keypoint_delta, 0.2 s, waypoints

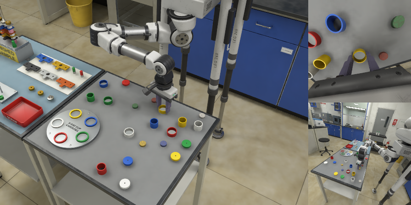R 39 950 978, 1 100 0, -74 0 68, 39. Base. Camera 972, 0 69 73, 100 0 0

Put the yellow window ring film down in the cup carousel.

R500500500497500503503500497 B500500500
